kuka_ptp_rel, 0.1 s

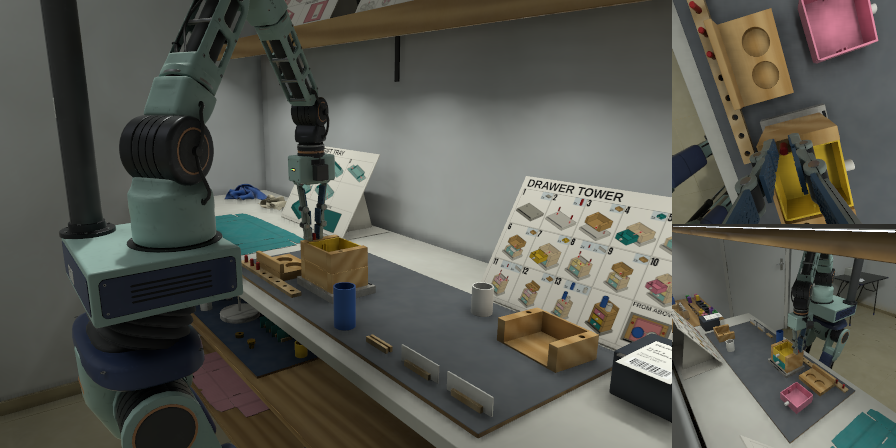R joints -30 30 0 113 0 38 -60, 423 220 140, 1 0 -100, 100 -1 1, 21. Torso joints 404. Base. Camera -213 -849 466, 53 81 -24, 83 -55 -1

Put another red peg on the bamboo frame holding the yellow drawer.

PTP_REL {A1 -0.04, A2 -0.59, A3 0.02, A4 -0.03, A5 -0.03, A6 0.60, A7 0.08}
GRIP(21.1)
